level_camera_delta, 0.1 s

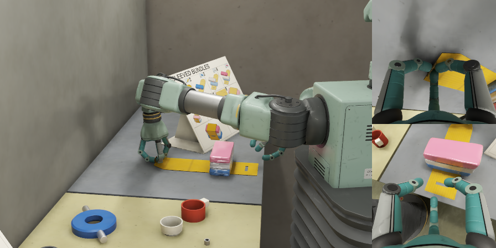R 231 600 1521, -74 64 -19, 19 48 86, 49, tips 0 -33 146, 28 16 146, -28 16 147. L -101 671 1588, 9 100 -2, 65 -5 75, 5, tips 0 12 128, 11 -7 131, -7 -4 127. Base. Camera 674, 0 32 95, 100 1 0

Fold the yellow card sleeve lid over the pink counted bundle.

R510518494511492488501t500501500i501500500m499500500 L500503499502500513507t500504503i500500500m495497503 B500500500
